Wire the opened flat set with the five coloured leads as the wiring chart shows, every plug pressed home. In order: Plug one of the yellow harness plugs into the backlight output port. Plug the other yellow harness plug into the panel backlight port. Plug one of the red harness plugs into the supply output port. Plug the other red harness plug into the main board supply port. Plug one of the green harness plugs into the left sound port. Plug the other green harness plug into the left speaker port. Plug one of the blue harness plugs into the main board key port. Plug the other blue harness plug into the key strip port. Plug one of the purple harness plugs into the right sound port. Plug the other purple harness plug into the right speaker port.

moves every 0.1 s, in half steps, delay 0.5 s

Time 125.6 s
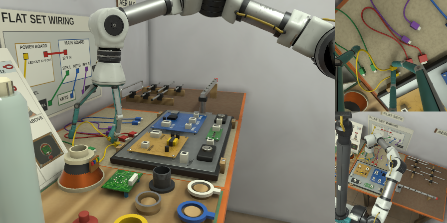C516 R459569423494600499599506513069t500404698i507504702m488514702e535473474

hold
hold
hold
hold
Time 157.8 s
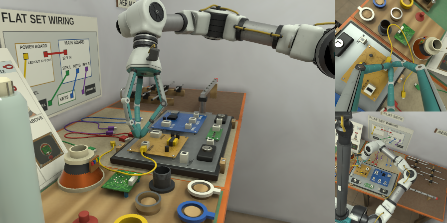C516 R483558401496594466402502517001t500496698i507504700m492504700e542493499

R499496471545496495500
hold
hold
hold
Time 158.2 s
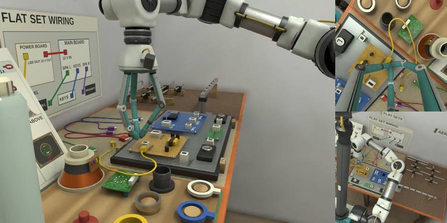C516 R483558399500600497401501514001t500496698i507504700m492504700e534479477

hold
hold
hold
hold
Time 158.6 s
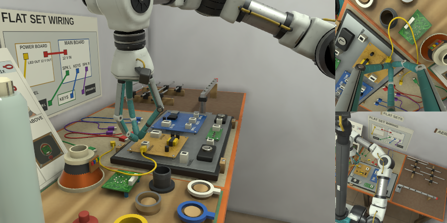C516 R483557396503598520401500512001t500496698i507504700m492504700e530475456

R502500499
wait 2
R500500498t500488501
hold
Rt500487501
Rt500486501
Rt500488501
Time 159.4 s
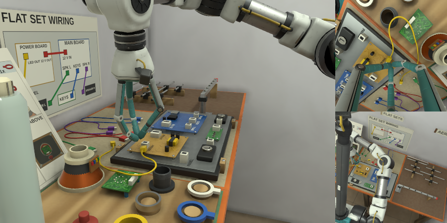C516 R483557396503598521401500512001t500496698i507504700m492504700e530474455

Rt500493500
hold
hold
hold
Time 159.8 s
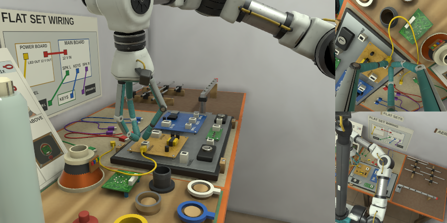C516 R483558396503598521401500512008t500483699i506503699m494503700e530474455

R499514496502498490500
R497530495507494481500
R496538493507494479500
R496534493506494483500
R499524496
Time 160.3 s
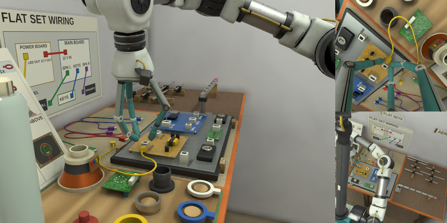C516 R483558396503598521401500512016t500471699i506503699m494503700e530475455

R501520496
R500514498
R500506498500500500500
hold
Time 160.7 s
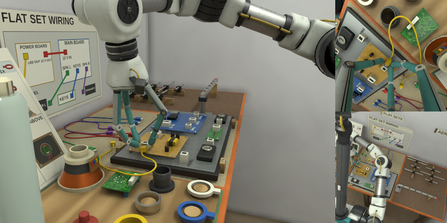C516 R483562396510597524401508510016t500471699i506503699m494503700e528479451

hold
Rt500512500
Rt500511501
Rt500512500
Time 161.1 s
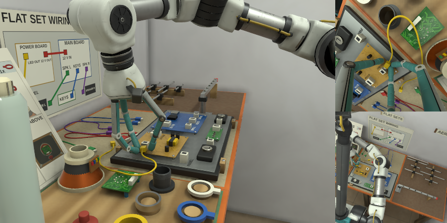C516 R483565396513596525401511509016t500471699i506503699m494503700e527482449

Rt500513499m501499499
Rt500515498i500498500m502498499
Ri500495500m503496499
Ri499492499m504492497
Ri497490498m506487496
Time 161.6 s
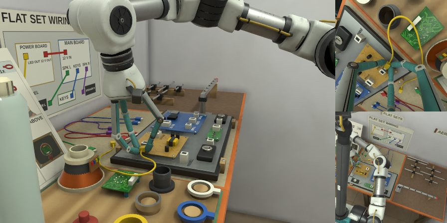C516 R483565396513596525401511509010t500480700i506504699m494504700e527482449

Ri496489496m508483494
hold
hold
hold
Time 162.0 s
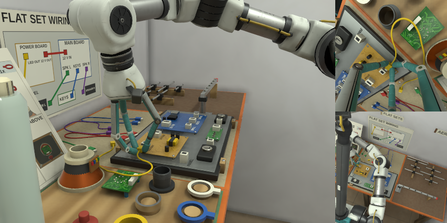C516 R483565396513596525401511509009t500487701i507506700m493508701e527482449

R502484500498500501500
R503468503491500502500
R504460507477502509500
R507462514462502513500e523486611
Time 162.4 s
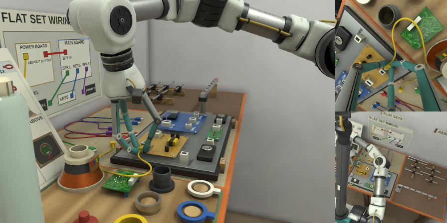C516 R483565396513596525401511509008t500484702i507501699m493504700e527482449

R508468518450502518500
R509472521444504519500
R511476521441504520500
R510480523441504520500
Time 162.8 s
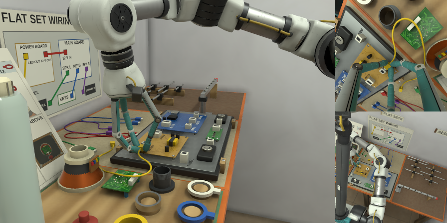C516 R483564396513596523401511509008t500484702i507500699m493504700e527481450

R510484525441502520500
R510486525442502518500
R510490525442502518500e569584633
R510492525442504518500
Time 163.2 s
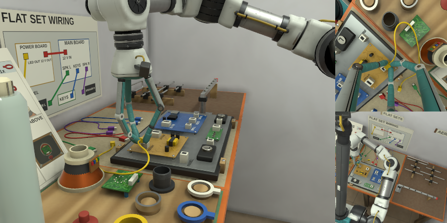C516 R483559397504600501400504508008t500484702i507500699m493503700e531479469

R512494524441504520500
R512496526441504520500
R512498526441502520500
R509500527443502520500
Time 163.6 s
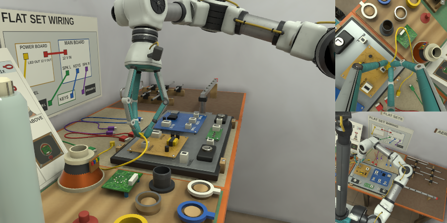C516 R484556399494595469401496509008t500484702i507500699m493503700e540487494

R510510525446502519500
R509520523452504519500
R504520516466502512500
R502512507480502507500
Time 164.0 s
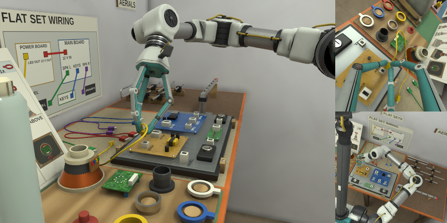C516 R484554401484580442401490513008t500484702i506500699m493503700e552502512

hold
hold
hold
hold
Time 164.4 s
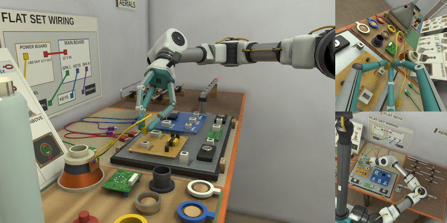C516 R485554404476557421403484518008t500484702i506500699m493503700e566522523

hold
hold
hold
hold
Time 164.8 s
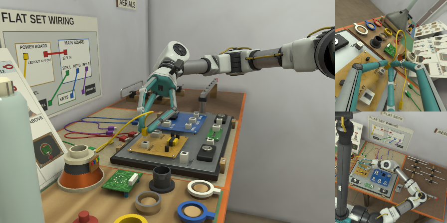C516 R485555405474549417404483521008t500484702i506500699m493503700e570529525

hold
hold
hold
hold
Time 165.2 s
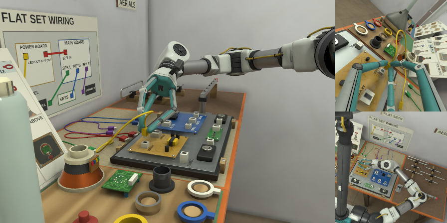C516 R485555405474549417404483521008t500484702i506500699m493503700e570529525

hold
hold
hold
hold
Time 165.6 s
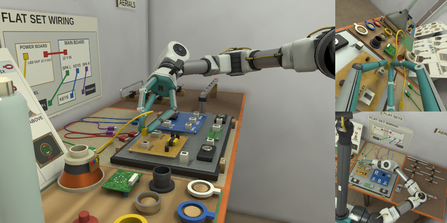C516 R485555405474549417404483521008t500484702i506500699m493503700e570529525

hold
hold
hold
hold
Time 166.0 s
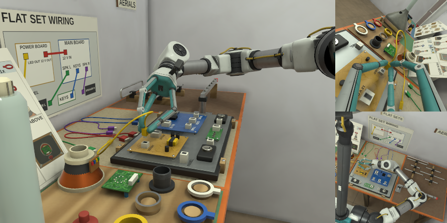C516 R485555405474549417404483521008t500484702i506500699m493503700e570529525

hold
hold
hold
hold
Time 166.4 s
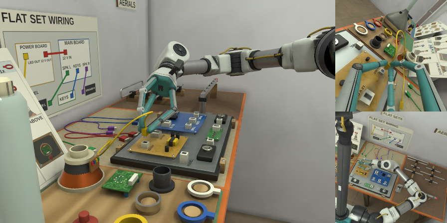C516 R485555405474549417404483521008t500484702i506500699m493503700e570529525

hold
hold
hold
hold
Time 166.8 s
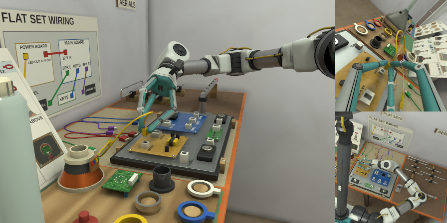C516 R485555405474549417404483521008t500484702i506500699m492503700e570529525

hold
hold
R500504502500492494500e491504494
R497510503499486487500
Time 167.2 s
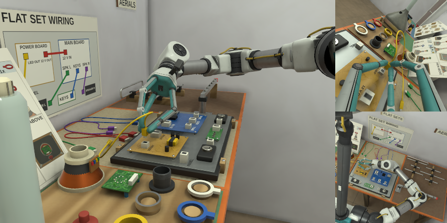C516 R485555405474549417404483521008t500484702i506500699m492503700e570529525

R495514503499486487500
R496512499500490492500
R497508495
R497506495
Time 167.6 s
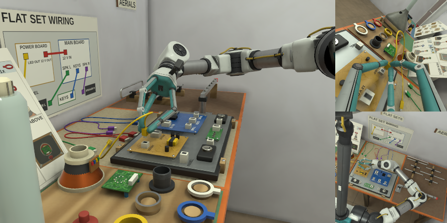C516 R485555405474549417404483521008t500484702i506500699m492503700e570529525

R500506494
hold
R501504496
R501504496
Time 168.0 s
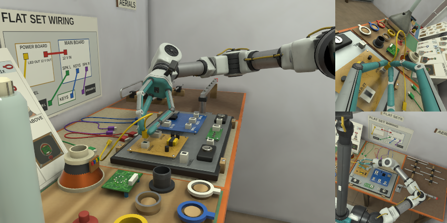C516 R485557405482550415402489514008t500484702i506500699m492503700e567530523

hold
hold
R500502498
hold
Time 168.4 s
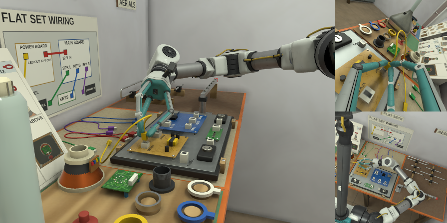C516 R485558405483550415402489514008t500484702i506500699m493503700e567530522

hold
hold
hold
R502504499
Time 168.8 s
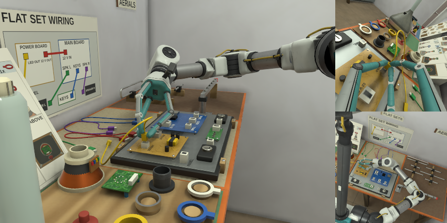C516 R485559405483550415402489514008t500484702i507500699m493503699e567531522

R502506499
R502508500
R500510500i498505501m501500500
Ri496508501m502500500
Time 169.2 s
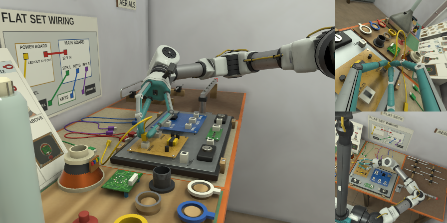C516 R485559405483550415402489514008t500484702i507500699m493503699e567531522

Ri494509501m502498500
Ri492503499m504492498
Ri492495498m505487497
Ri493486496m508481495
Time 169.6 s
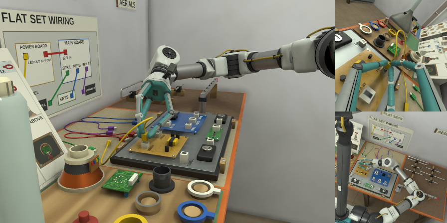C516 R485559405483550415402489514008t500484702i508500699m494503699e567531522

hold
hold
Ri499495498m502497498
Ri498493497m502495497
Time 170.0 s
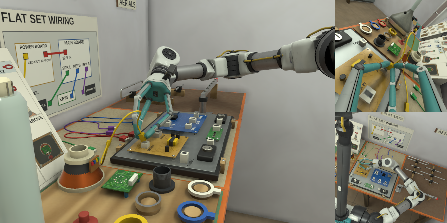C516 R485559405483549415402489514011t500489701i505512701m492509701e567532522

R504506499i496491496m503493496
R506504501i495487494m504489495
R508504502i493485494m505486495
R510504502i491484494m505484496
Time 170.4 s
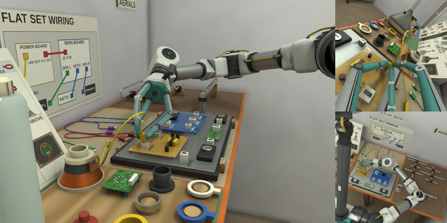C516 R485559405482549415402489514008t500486702i507506701m494505701e567532522

hold
hold
hold
R504504501
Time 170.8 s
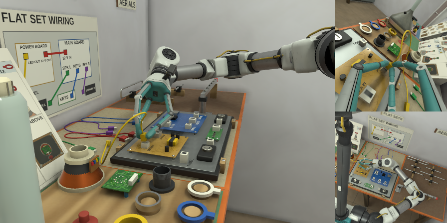C516 R485560405483549415402489514008t500486701i508505699m494506699e567532522

Ri493505501m497499501
Ri489509502m496499502
Ri485509501m494497502
Ri484503499m496490501
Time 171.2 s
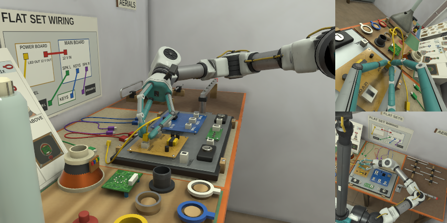C516 R486560405482549415402489514009t500483702i510499698m496504698e568532523

Ri484493496m499482498
Ri488483493m506478494
R507508498
R509514498
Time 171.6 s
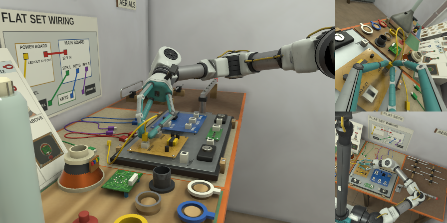C516 R486560405483549415402489514010t500488701i509507701m494508700e568532523

R510518501t500508497i503488496m506483495
Rt500509497i506485496m505483495
Rt500510497i503484495m503484496
Rt500513496i496484495m497486498
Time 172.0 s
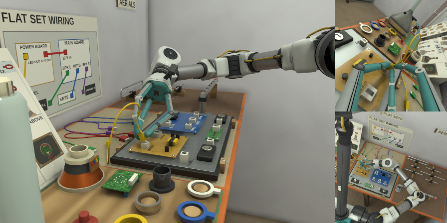C516 R485559406482549415402488514011t500491700i504512702m489508703e568532523

Ri487488495m492488500
Ri486496498m490488501
hold
Ri491504500
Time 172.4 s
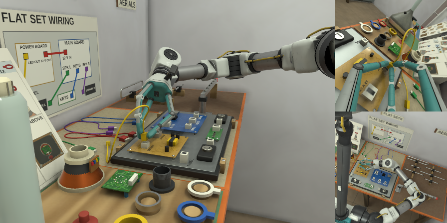C516 R486560406482549415402488514010t500486701i511505700m494505700e569532523

Ri486504499m496486499
Rt500511497i482502497m498485498
R505510497t500508498i481497496m501484497
R504514499t500507498i481491493m503484496
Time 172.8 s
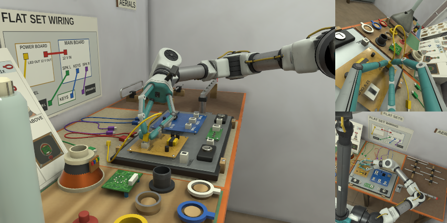C516 R486560406482549415402489514011t500485702i512500699m494505700e569532523

R504518499t500506498i482487492m504484496
hold
R504518499
hold
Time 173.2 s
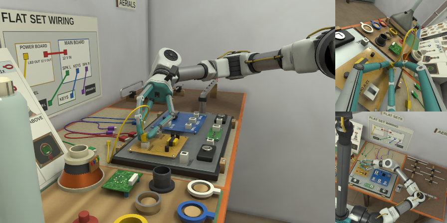C516 R486560406482549415402489514011t500489701i508509701m489507702e569532523

hold
R504516499i495498498
R506518500i492496496
Ri488495494
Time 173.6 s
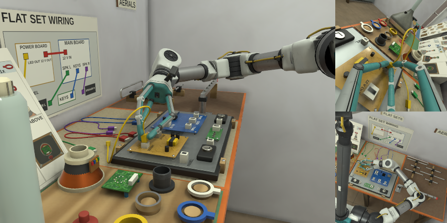C516 R486561406482549415402488514010t500487701i509506701m490506702e569533523

Ri483493493m500486497
Ri479494493m498485498
Ri480496493
hold
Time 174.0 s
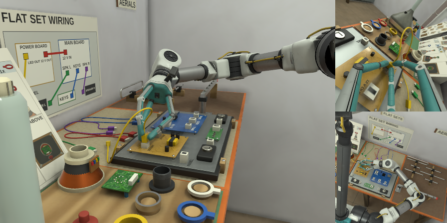C516 R486561406482549415402488514011t500486701i510505701m491506702e569533523

hold
R504510499
R502506499
R502502499
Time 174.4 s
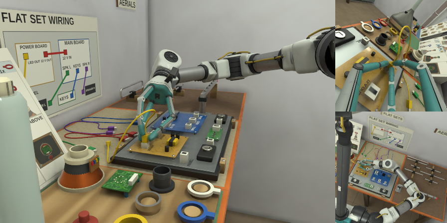C516 R486561406482549415402488514011t500486701i511505700m492506701e569533523

R502498499
R502496499
R502494499
R502494499
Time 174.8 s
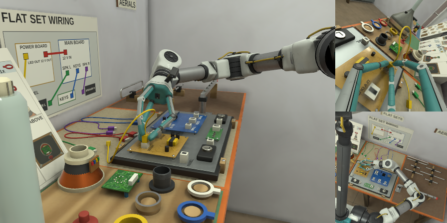C516 R486561406482549415402488514011t500486701i510505700m492506701e569533523

R502496499500500498500
Ri497497501
Ri498496501m503486496
Ri497495501
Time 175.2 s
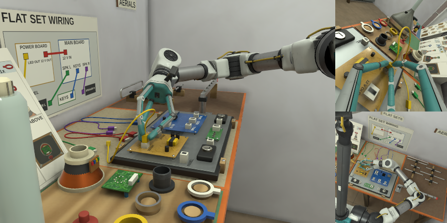C516 R486561406482550415402489514010t500486701i508505699m490506702e569533523

Ri495494499m504486497
Ri493494497m503486497
Ri492494495
R504500499t500489499i492495495m502486497
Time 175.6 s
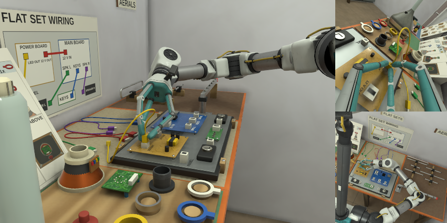C516 R486560406483550415402489514010t500486702i507504700m489505702e568532523

Rt500492498i492496495
Rt500493497i491497495
Rt500487500i491499496
Rt500489502i491500497
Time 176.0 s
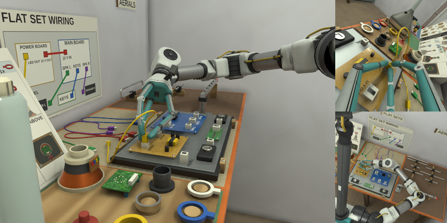C516 R486560406483550415402489514010t500485702i507503701m489505702e568532523

Rt500494502i491501498
hold
hold
hold
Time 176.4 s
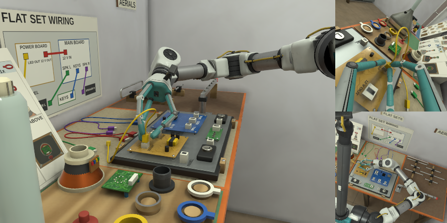C516 R485560406482550415402489514015t500476699i506502698m488503702e568532523

hold
R503496503
R502492509
R502488517
R502482525504500499500i504498501m504489497
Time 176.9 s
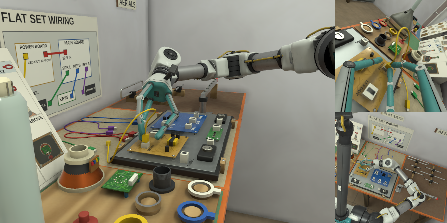C516 R486560406482549415402489514022t500467701i505503699m488503702e568532523

R487474534516498500500t500501500i508500503m503493498e491454504
R470468538535498501500t500502499
R454468536551496501500t500503499m501498499
R445472527564494502500
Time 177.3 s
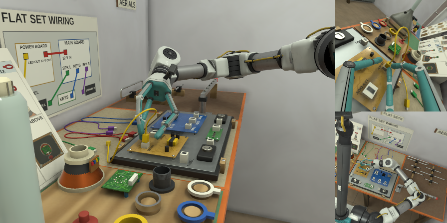C516 R485560407483550415402489514020t500467701i499504697m488500702e568532523

R441478520570494502500t500502499
R441482514574494501500
R442486510575492499500
R443490506575492497500
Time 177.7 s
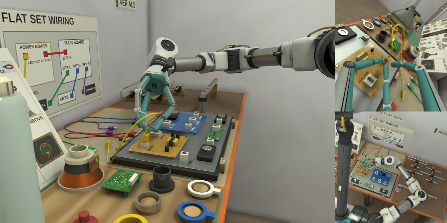C516 R483557413483558420401488512022t500469701i505503700m492488699e568526524

R441494503573490496500e415396373
R442500500574490494500
R441510495574490494500
R443522487572490492500
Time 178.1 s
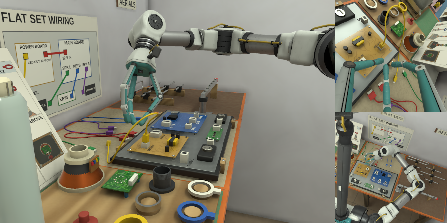C516 R474555418486582445401485503020t500471700i506503700m492488698e555508515

R452540477568490491500
R465552468562490491500
R480542472545494495500
R492524482525496498500
